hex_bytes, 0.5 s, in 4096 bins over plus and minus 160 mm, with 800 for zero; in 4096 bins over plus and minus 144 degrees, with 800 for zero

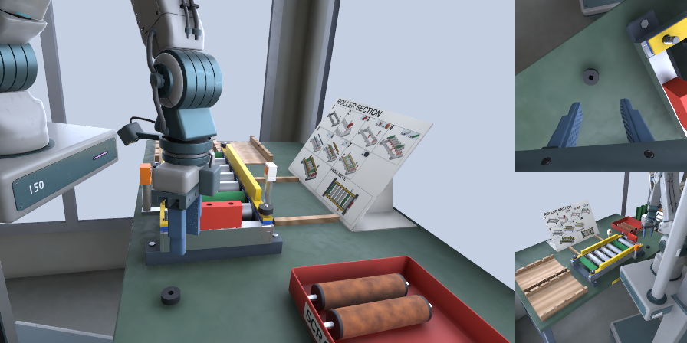R -84 261 410, 0 100 0, 19 0 98, 46. Base. Camera 367, 3 34 94, 100 -9 0

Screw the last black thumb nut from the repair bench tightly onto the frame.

89D737B0C7FF7FF60C958800800800
